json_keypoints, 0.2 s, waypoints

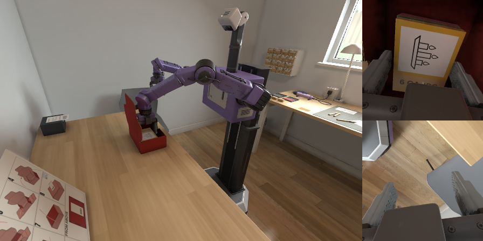R 373 -403 152, 0 6 -100, 85 -52 -3, 88. L 555 -26 53, 0 0 -100, 99 12 0, 94. Base. Camera 730 839 579, -36 -81 -45, -92 39 3
{"right": {"points": [372.9, -410.0, 272.1, 327.5, -375.2, 153.6, 419.3, -431.4, 150.9]}, "left": {"points": [555.4, -26.4, 173.0, 611.7, -19.8, 53.0, 498.9, -33.0, 53.1]}, "base": [0.0, 0.0, 0.000]}

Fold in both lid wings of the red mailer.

{"right": {"points": [432.0, -374.5, 281.5, 386.2, -335.4, 165.3, 482.2, -376.6, 160.6]}, "left": {"points": [538.3, -14.2, 229.8, 599.3, -13.2, 111.9, 485.8, -15.4, 107.9]}, "base": [-0.1, 0.0, 0.000]}
